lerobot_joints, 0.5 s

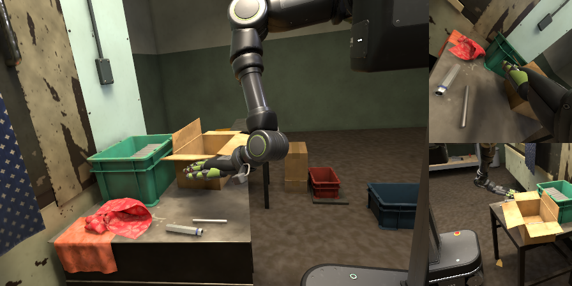R joints 92 -1 29 104 38 82 -20, 435 -49 559, 30 -14 -94, 85 -41 33, 25, tips 54 94 69, 29 132 87, 5 140 91, -18 133 87, -42 113 77. Torso joints 605. Camera 248 524 861, 26 -92 -28, -96 -24 -10
{"j1.pos": 92.1, "j2.pos": -0.6, "j3.pos": 29.4, "j4.pos": 104.1, "j5.pos": 37.6, "j6.pos": 82.3, "j7.pos": -19.5, "grip.pos": 30, "thumb_x.pos": 53.9, "thumb_y.pos": 94.4, "thumb_z.pos": 68.5, "index_x.pos": 28.8, "index_y.pos": 131.8, "index_z.pos": 86.9, "middle_x.pos": 4.8, "middle_y.pos": 140.0, "middle_z.pos": 91.4, "ring_x.pos": -18.3, "ring_y.pos": 132.6, "ring_z.pos": 87.3, "little_x.pos": -41.7, "little_y.pos": 112.9, "little_z.pos": 76.9, "t1.pos": 604.5}

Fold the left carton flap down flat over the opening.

{"j1.pos": 114.5, "j2.pos": 18.2, "j3.pos": 28.5, "j4.pos": 125.5, "j5.pos": 40.4, "j6.pos": 70.2, "j7.pos": -28.8, "grip.pos": 30, "thumb_x.pos": 54.0, "thumb_y.pos": 94.4, "thumb_z.pos": 68.8, "index_x.pos": 28.9, "index_y.pos": 131.2, "index_z.pos": 87.4, "middle_x.pos": 4.7, "middle_y.pos": 140.1, "middle_z.pos": 91.2, "ring_x.pos": -18.2, "ring_y.pos": 132.0, "ring_z.pos": 87.8, "little_x.pos": -41.7, "little_y.pos": 112.9, "little_z.pos": 76.9, "t1.pos": 604.5}
